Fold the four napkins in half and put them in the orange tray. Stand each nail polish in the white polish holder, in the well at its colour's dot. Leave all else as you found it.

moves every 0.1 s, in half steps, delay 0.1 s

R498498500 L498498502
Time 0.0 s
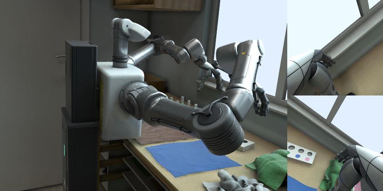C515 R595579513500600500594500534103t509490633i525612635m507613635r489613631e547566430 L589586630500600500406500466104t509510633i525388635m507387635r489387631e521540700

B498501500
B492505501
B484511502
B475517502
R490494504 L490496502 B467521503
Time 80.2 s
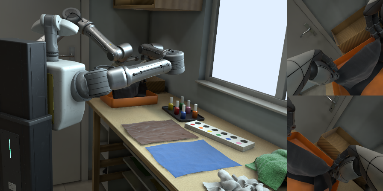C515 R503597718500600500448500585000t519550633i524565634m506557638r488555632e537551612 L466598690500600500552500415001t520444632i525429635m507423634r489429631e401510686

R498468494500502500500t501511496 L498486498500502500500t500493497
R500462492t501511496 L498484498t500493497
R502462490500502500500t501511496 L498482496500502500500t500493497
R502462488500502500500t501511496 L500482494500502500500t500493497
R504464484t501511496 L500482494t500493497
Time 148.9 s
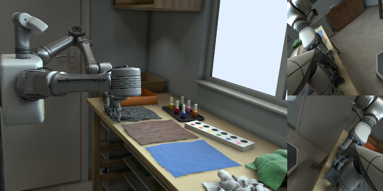C515 R471625617499600501460499592056t512511634i525588636m507579636r488587632e486556509 L458625646500600499459500591059t512489634i525409636m506419635r489413632e399534730

Rm500521498 L498496498i500502501m500482499r500498500
R496496502m500520498 L498498498m500483498
R496496502m500518498 L498498496i500501500m500484498
R498496500m500516498 L498498496m500485498
R498498500 L498498496
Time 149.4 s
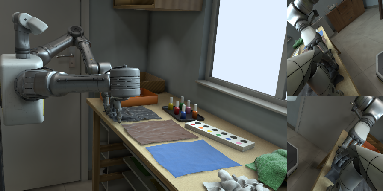C515 R471625615499600501460498592066t512510634i525592635m506593635r488592631e485556507 L457625648501600499459502591066t512490634i525408635m506408635r489408631e396535731

R498500500 L498500498m500489499
R496500500m500509499 L498500498m500492499
R498500500m500506500 L496500500m500494499
R498500498m500503500 L496500500m500497499
R500500498m500500501 L496500502m500499500
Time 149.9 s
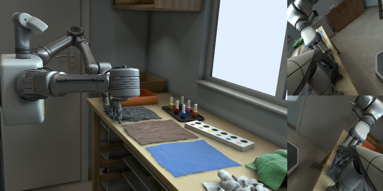C515 R472626615499600501460499592070t512510634i525592635m506601634r488592631e485556506 L457625649500600499459501591069t512490634i525408635m506401634r489408631e396535731

R500500496498500498500m500497500 L496500504m500502501
R500500494m500494501 L496500504m500505501
R500500494m500492501 L496502504m500508501
R500500494m500492501 L496502504
R502502494m500492500 L496502506m500504500
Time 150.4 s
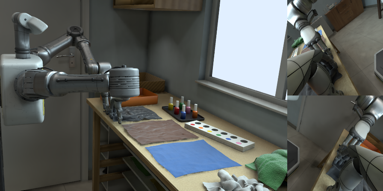C515 R472626614500600500460500591068t512510634i525592635m506597635r488592631e484556506 L456626650500600500459500591067t512490634i525408635m506405635r489408631e395535732

R502502492m500492500 L496504506m500504500
Rm500492500 L496504504
Rm500492500 Lm500505500
Li500501500m500506500
Rm500492500 Lm501507500
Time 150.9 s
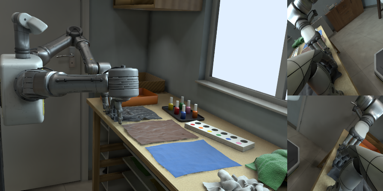C515 R472626613500600501459499591066t512510634i525592635m506594635r488592631e484556505 L456626650500600500460501591068t512490634i525408635m506405635r489408631e395535732

hold
Lm500508500
R500498498 L496498502i500501500m500507500
R500490498 L496490502m500508500
R500478498m500496499 L496480502
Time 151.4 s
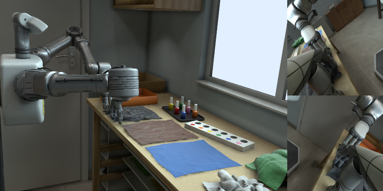C515 R473625612500600501460499591063t512510634i525592635m506588636r488592631e484556505 L455625651500600500459500591064t512490634i525408635m507411635r489408631e394535732

R498468498498500500500m500502500 L496468500m500498500
R498462496498506500500m500505500 L496462502500496500500m500495500
R500458494498514500500 L498458506500488500500
R504456492500520500500m500503500 L498458508500480500500
R506458488500524500500 L498458512500474500500e472468496
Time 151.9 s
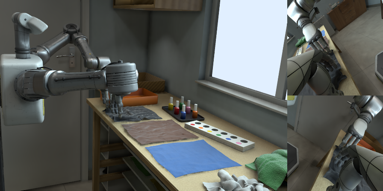C515 R473616611500600499467501595065t512510634i525592635m506591635r488592631e481550502 L455616652500600500452500588065t512490634i525409635m507409635r489408631e389530733

R510460484500526500500 L498458516500472500500e468470498
R512460480500528500500 L498460522500472500500
R514464480500524500500 L498466524502476500500
R512470480500522500500 L498470522502480500500
R512478482500516500500 L500476518500484500500
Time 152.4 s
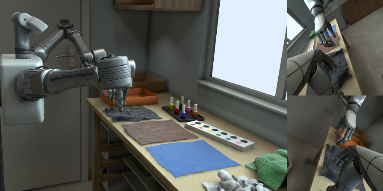C515 R477607607499600500489500599065t512510634i525592635m506591635r488592631e476545495 L455607658500600501434499575065t512490634i525409635m507409635r489408631e380524733

R508482486500512500500 L500482514500488500500
R504488492498508500500 L500490508500492500500
L498496504
hold
hold
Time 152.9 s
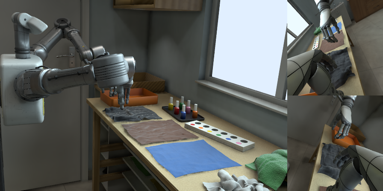C515 R478604605499600499496501600065t512510634i525592635m506591635r488592631e474544493 L455604660499600500429500571065t512490634i525409635m507409635r489408631e377524734

L498498498
R502498502500504498500 L502496500500496500500
R508496504502508498500m500501500r500501500 L506494502500490500500i500499500m500499500
R512494506500514500500 L510494504500486500500
R516492508500520500500t500499500e504494508 L514494504500482500500t500501500
R522492512500524500500 L518492506500476500500
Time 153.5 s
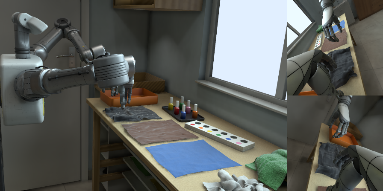C515 R480603606499600499503501600065t512510634i525592635m506592635r488593631e474544493 L457604660499600500424499565066t512490634i525408635m507408635r489408631e377524734

R524492512500526500500 L520492508500474498500r500499500
R524494514500526500500 L522494510500472498500
R524494514500528498500t500499500i500501500m500501500r500501500 L524496510500472500500i500499500m500499500
R526496516500528498500 L524496508500474500500
R526496516500526498500 L524496508500474498500t500501500
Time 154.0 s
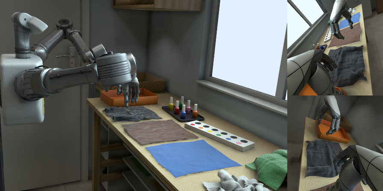C515 R488602609499600499529501596067t512509634i525593635m507593635r488593631e477544497 L464602663499600500410499544067t512491634i525407635m507407635r489407631e381525734

R524496516502526500500 L524496510500474498500e520500492
R524496516502526500500t500499500 L524498510500474500500m500499500r500499500
R526498518500528500500 L526498508502472500500
R526500518500528498500 L526498508502472500500
R526500520500526498500 L528498510500474498500
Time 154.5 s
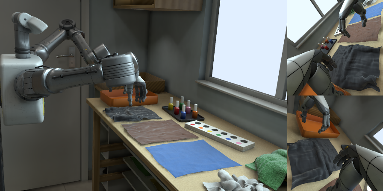C515 R494602614499600499549501587068t512508634i525593635m507593635r488594631e480545501 L470602665499600500403499523068t512491634i525407635m507406635r489406631e385525732

R528500520500526498500 L528500512500474498500
R528502524500526500500e518502540 L532504512500474500500
R532506528500528500500 L538508510500472500500
R534512530500528498500 L540512510500472500500
R534518532500526498500 L542516512502474498500
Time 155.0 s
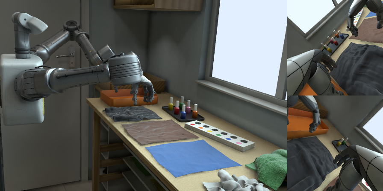C515 R502603620499600500568501573068t512508634i525593635m507593635r488594631e484546510 L479603668499600499400499499068t512491634i525407635m507406635r489406631e392526729

R532520532500526498500 L542520512502474498500
R530522532500526498500 L540524510500472500500e546514478
R526526528500528498500 L536526508500472500500e544512478
R524528524500528500500 L530528508502474498500e542516480
R518528518500526500500 L522528506502474498500
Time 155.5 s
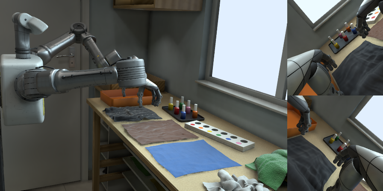C515 R512610628499600500585501552068t512508634i525593635m507593635r488594631e490551525 L491610671499600500404499472068t512491634i525407635m507406635r489406631e405530723

R512532512500524498500 L516532504500474498500
R506538506500518498500 L508536502500482500500
R502542502 L504540500
R500540500500502500500e504522510 L500542500500498500500
R498538500 L500538500
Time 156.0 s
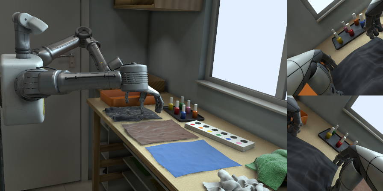C515 R514620630499600500591501541068t512508634i525593635m507593635r488594631e492557530 L494620671499600500408499460068t512491634i525407635m507406635r489406631e411537722

R498530500500502500500 L498532500500498500500
R498522500 L498520500e510510498
L498512498
R498502498 L498502498
hold
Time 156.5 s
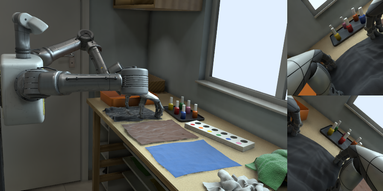C515 R514625630499600500592501540068t512508634i525593635m507593635r488594631e493560531 L494625671499600500409499459068t512491634i525407635m507406635r489406631e413539721

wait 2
R500500500 L498500500
hold
R498502500 L498502500
Rm500501500
hold
R498502498 L498502500
Rm500501501 Lm499500501
hold
R504504500m500501501 L504504500i500499500
R508504500 L510504500
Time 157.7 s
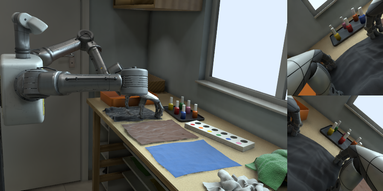C515 R514625630499600500592501540068t512508634i525593635m507593635r488594631e493560531 L494626671500600500409500460068t512491634i525407635m506407635r489406631e413540721

R514504498 L516502500
R518502498m499504501 L520502500
R522504498m499505501 L522504502m501496501
R522504498m499506501 L524504502m501495501
R522504498 L526502500m501494501
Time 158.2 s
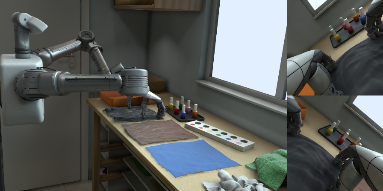C515 R518626630499600500592501540067t512508634i525593635m506591635r488594631e493561531 L498626672499600500409499459067t512491634i525407635m506410635r489406631e416541720

R522502498m500507501 L526504500
R522502498 L524504500m501493501
R520504498m500507502 L522502500
R516504498 L520502500m501493501
R512504498 L516502500m500493501
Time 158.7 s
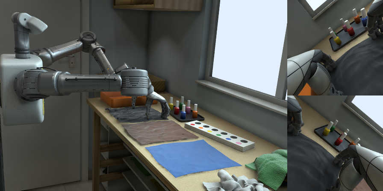C515 R523625630499600500592501540068t512508634i525593635m506593635r488594631e493561531 L504626672499600500409499459068t512491634i525407635m507407635r489406631e419542717

R508504498m500507501 L510502500
hold
hold
hold
R500496500 L498494500
R498486498 L498486500m501496501
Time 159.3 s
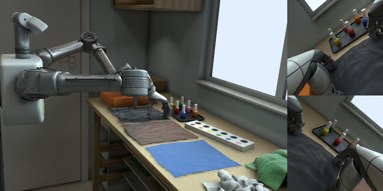C515 R524625630499600500592501540069t512508634i525593635m506594636r488594631e493561531 L506625672499600500409499459069t512491634i525406635m506405635r489406631e419542717

R496474498 L498474500
R494462498m500497499 L494462498m500504499
R490460498m500495499 L490458496
R486464496500498498500m500495499 L486462496500500498500m499504499
R478468492 L478468494e488480502
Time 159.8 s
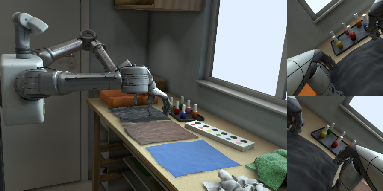C515 R523618629499600500592501540070t512508634i525593635m506596635r488594631e492557529 L505618671499600500409499459069t512491634i525406635m507405635r489406631e416537717

R470470488500500500500 L470472490e486476502
R466474486 L466476490
R466482486 L468482490
R472490490 L474488492
R480494492 L480492494
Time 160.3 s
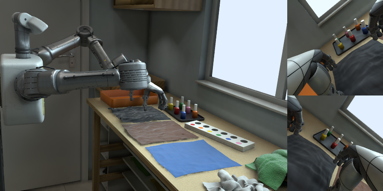C515 R517613627499600500591500540069t512508634i525593635m506594635r488594631e491553526 L499613669500600500409500459069t512491634i525406635m506406635r489406631e413533718

R488496496 L488496496
hold
R498498500
hold
hold
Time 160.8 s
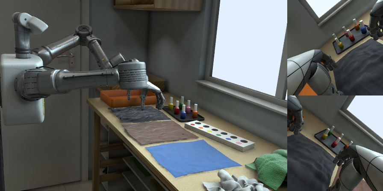C515 R515612625499600500592501540069t512508634i525593635m506594635r488594631e491553525 L496612669500600499409500459069t512491634i525406635m506406635r489406631e412532719

R494500500 L492500498
R490504500500498500500t500501500m500499500e500498502 L488504496i500501500m500501500
R486510498 L482510496
R486512498500498500500 L478514496500498500500t500499500r500501500
R484516498500498500500m500499500 L476518494
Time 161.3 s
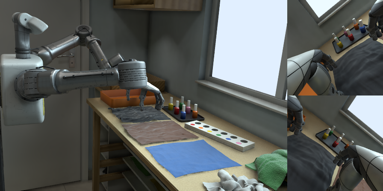C515 R513614625499600500591501541068t512509634i525593635m506593635r488594631e491553525 L494613668500600500409500459068t512491634i525407635m506407635r489406631e411533720

R484520500500496500500i500499500r500499500 L478520494500496500500i500501500m500501500
R486524500t500501500 L480522494
R490524498500498500500 L486524496500496500500e508512500
R492524498 L490526496e510512498
R494526498 L494526498
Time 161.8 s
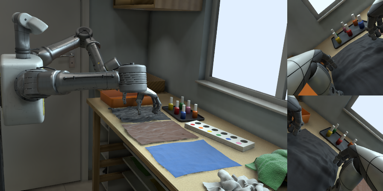C515 R510619625499600500590501543067t512509634i525592635m506593635r488593631e491557525 L490619667500600500410500456067t512491634i525408635m506408635r489407631e413536720

R496526498 L496524498
R496522498 L496520500498500502500
R498514500 L498514500
R498510500 L498510500
R498504500
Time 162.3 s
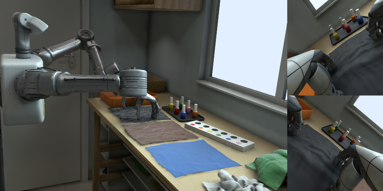C515 R509625625499600500590501543067t512509634i525592635m506593635r488593631e492560525 L489625667499600499410499456067t512491634i525408635m506408635r489407631e414539721

hold
hold
R498500500 L498500500
R498502500 L498502500
R498504500
Rm500499501 L498502500
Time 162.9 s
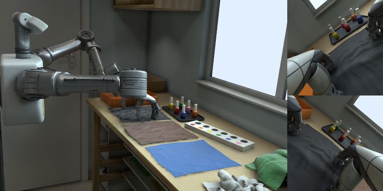C515 R509626625499600500590501543067t512509634i525592635m506593635r488593631e492561525 L489626667499600499410499456067t512491634i525408635m506408635r489407631e414540721

L498504500m500500501
R498504500
hold
Lm501500501
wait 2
Rm501499501
Lm500500501
Rt501503500i500495500m500496500r500496500 L498502498t501496500i500504500m500503500r500504500
Rt501505500i500494500m500495500r500495500 Lt501494500i500505500m500505500r500505500
Rr500495500 Li500505500r500505500
R496504498t501504500i500495500m500495500r500495500 Lt501495500i500505500r500505500
